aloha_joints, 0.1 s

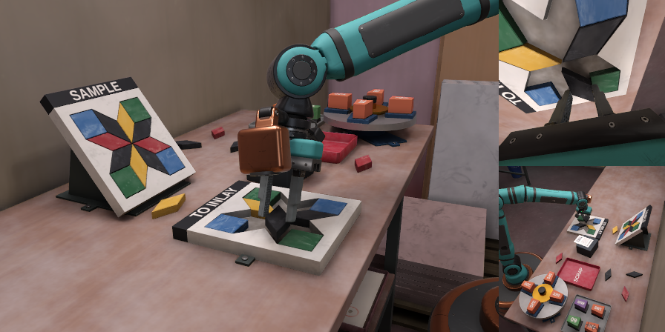R joints -59 3 106 17 58 -57, 359 595 55, -10 32 -94, -95 -30 0, 37. Camera -80 1077 367, 68 -65 -34, -70 -71 -3
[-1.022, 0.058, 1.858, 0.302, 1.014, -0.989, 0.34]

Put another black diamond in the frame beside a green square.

[-1.018, 0.057, 1.869, 0.310, 1.000, -0.991, 0.26]
